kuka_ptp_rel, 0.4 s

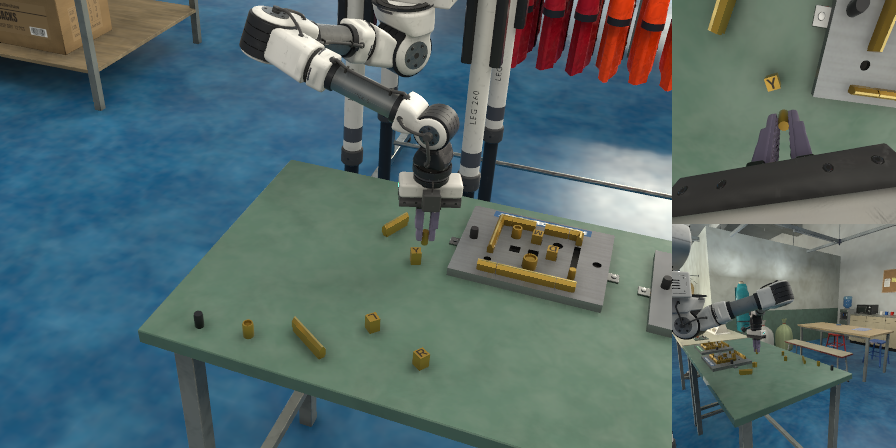R joints 33 108 -97 122 102 -75 64, 603 186 95, 0 -1 -100, -37 93 -1, 13. Torso joints 667. Base. Camera 1741 478 927, -76 -31 -57, -39 92 1

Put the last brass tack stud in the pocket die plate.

PTP_REL {A1 -14.39, A2 -2.77, A3 -0.56, A4 -0.36, A5 -2.65, A6 -0.89, A7 30.16}
GRIP(0.3)
SET_torso({t1 1.0})
